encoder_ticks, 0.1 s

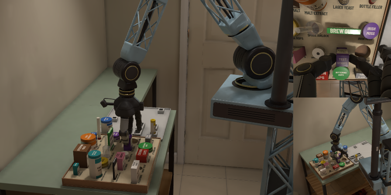R joints -33 32 8 124 -15 25 130, 476 335 82, 3 -2 -100, 24 -97 3, 25, tips 0 -24 175, 30 95 177, 0 23 178, -30 94 176. Torso joints 516. Camera -118 1474 717, 38 -86 -34, -91 -40 -1
1673,2409,2142,3454,1872,2333,3528,25,0,-24,175,30,95,177,0,23,178,-30,94,176,516

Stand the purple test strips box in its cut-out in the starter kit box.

1669,2416,2138,3456,1870,2325,3531,10,0,-17,173,30,95,177,0,11,173,-30,95,176,516
